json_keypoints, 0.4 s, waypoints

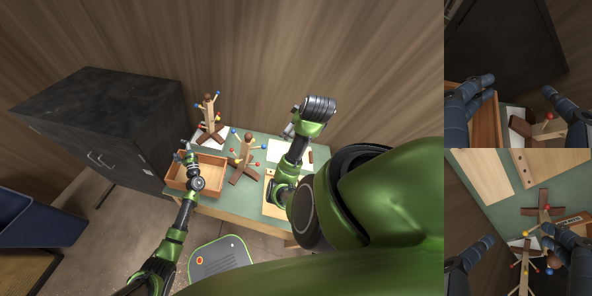R 430 -473 397, 26 0 -97, -56 81 -15, 68, tips 0 -43 145, 12 42 146, -12 42 146. L 639 16 227, 93 31 -21, 36 -59 72, 69, tips 0 44 145, 12 -43 147, -12 -43 147. Camera 102 -28 882, 56 -21 -80, -36 -93 0
{"right": {"points": [398.7, -472.7, 512.5, 454.9, -508.8, 403.5, 405.4, -436.7, 390.0], "thumb": [0.0, -43.2, 145.0], "index": [11.5, 42.2, 146.3], "middle": [-11.5, 42.4, 146.3]}, "left": {"points": [528.1, -21.5, 252.8, 655.4, -10.7, 259.6, 623.2, 41.9, 195.2], "thumb": [0.0, 43.5, 145.3], "index": [11.5, -42.6, 146.9], "middle": [-11.5, -42.7, 146.8]}}

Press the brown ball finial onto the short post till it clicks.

{"done": true}
